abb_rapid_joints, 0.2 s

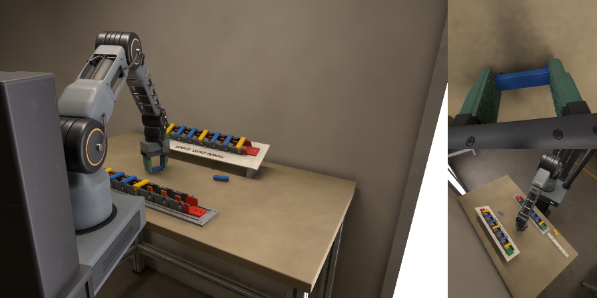R joints -1 49 91 0 40 -50, 563 8 24, 0 0 -100, -77 63 0, 55. Torso joints 566. Base. Camera -518 -398 489, 94 13 -33, 15 -99 3
MoveAbsJ [-0.8,49.0,91.2,0.2,39.6,-50.0], vmax, fine, tool0;
g_MoveTo 54.9;
Set_torso [565.7];
Set_base [0.0,0.0,0.0];

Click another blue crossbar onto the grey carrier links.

MoveAbsJ [-0.7,47.0,92.1,0.2,40.8,-50.5], vmax, fine, tool0;
g_MoveTo 45.1;
Set_base [-0.1,0.0,0.0];
